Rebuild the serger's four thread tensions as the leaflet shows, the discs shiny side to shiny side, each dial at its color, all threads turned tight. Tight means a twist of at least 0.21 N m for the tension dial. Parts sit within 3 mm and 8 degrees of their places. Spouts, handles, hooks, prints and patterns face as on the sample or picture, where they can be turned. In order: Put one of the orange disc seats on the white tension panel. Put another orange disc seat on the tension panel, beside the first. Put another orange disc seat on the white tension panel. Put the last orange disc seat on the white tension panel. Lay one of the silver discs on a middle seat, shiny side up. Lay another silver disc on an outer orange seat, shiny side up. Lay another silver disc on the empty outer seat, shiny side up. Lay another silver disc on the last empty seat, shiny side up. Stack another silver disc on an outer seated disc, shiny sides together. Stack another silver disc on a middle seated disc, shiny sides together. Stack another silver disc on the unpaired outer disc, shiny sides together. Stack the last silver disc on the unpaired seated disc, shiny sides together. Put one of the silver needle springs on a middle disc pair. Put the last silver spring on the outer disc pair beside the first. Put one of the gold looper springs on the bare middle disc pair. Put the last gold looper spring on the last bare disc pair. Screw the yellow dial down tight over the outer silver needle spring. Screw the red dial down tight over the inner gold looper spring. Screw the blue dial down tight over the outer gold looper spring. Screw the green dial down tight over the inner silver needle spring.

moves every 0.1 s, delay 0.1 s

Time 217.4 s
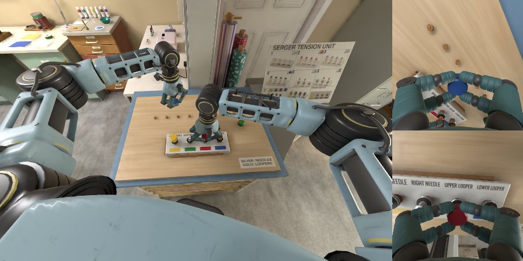C557 R509619320500600500599500513011t519486608i519513608m481514609r481486609e577555286 L476610361500600500556500583003t519510607i519490607m481489607r481510607e414551314 E515557

R508467502500495500500t500491501i500512500m500511500r500489500 L509499492500492501500
R516460506500489500500t500495501i500507501m500507500r500493500 L518500485500484500500
R531466513500485500500i500502501m500502501r500498501e520481494 L528501477500474500500
R544479519500482500500m500499500 L536501471500466500500
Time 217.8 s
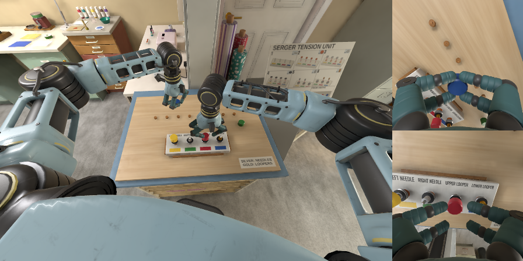C557 R512608322500600500598500521029t519478609i519523609m481523609r481477609e581550285 L479610358500600500545500589003t519510607i519490607m481489607r481510607e416552315 E515557

R552492523500482500500r500501500 L540501468500462500500
R555499524500481500500 L542501467500461500500e523500508
R555502524500481500500 L541502467500460500500
R555503525500482500500 L541502467500460500500
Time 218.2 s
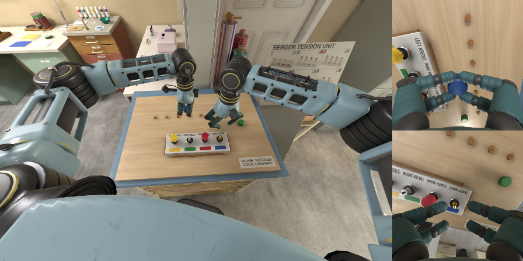C557 R530605330500600500591500542028t519478609i519522609m481522609r481478609e590548281 L493610347499600500502500600003t519510607i519490607m481489607r481510607e423552318 E515557

R555504525500482499500 L541502467500460500500
R555504525501482499500 L541501467500460499500
R555504525501481499500 L541501467500460499500
R555503525501481500500 L540502466500460499500
